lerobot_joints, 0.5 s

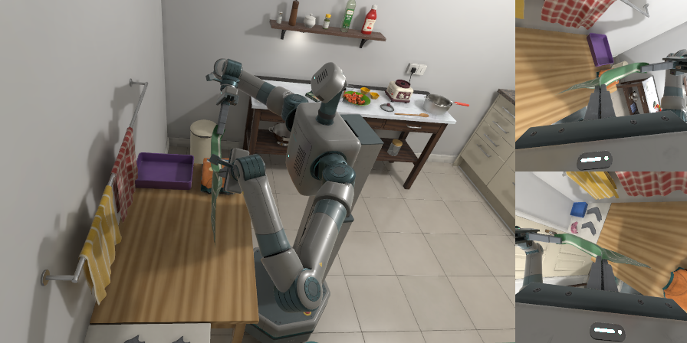R joints 87 57 -51 141 104 -69 -92, 427 -106 481, 25 69 -68, 11 -72 -69, 2. L joints 76 56 -41 130 114 -77 65, 452 139 482, 11 -72 -68, -25 -69 68, 2. Torso joints 786. Base. Camera 639 980 1238, -26 -72 -65, -96 23 13
{"right_j1.pos": 87.4, "right_j2.pos": 57.2, "right_j3.pos": -51.3, "right_j4.pos": 140.7, "right_j5.pos": 103.8, "right_j6.pos": -68.6, "right_j7.pos": -91.7, "right_grip.pos": 2, "left_j1.pos": 76.2, "left_j2.pos": 56.2, "left_j3.pos": -40.6, "left_j4.pos": 129.7, "left_j5.pos": 113.9, "left_j6.pos": -76.9, "left_j7.pos": 64.8, "left_grip.pos": 2, "t1.pos": 786.2, "forward.pos": 0.0, "left.pos": 0.0, "turn_left.pos": 0.0}

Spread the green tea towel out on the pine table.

{"right_j1.pos": 79.8, "right_j2.pos": 57.8, "right_j3.pos": -55.9, "right_j4.pos": 136.9, "right_j5.pos": 98.9, "right_j6.pos": -65.3, "right_j7.pos": -98.5, "right_grip.pos": 1, "left_j1.pos": 69.9, "left_j2.pos": 54.5, "left_j3.pos": -44.0, "left_j4.pos": 125.1, "left_j5.pos": 109.6, "left_j6.pos": -76.0, "left_j7.pos": 58.5, "left_grip.pos": 1, "t1.pos": 786.7, "forward.pos": 0.1, "left.pos": 0.2, "turn_left.pos": 0.0}
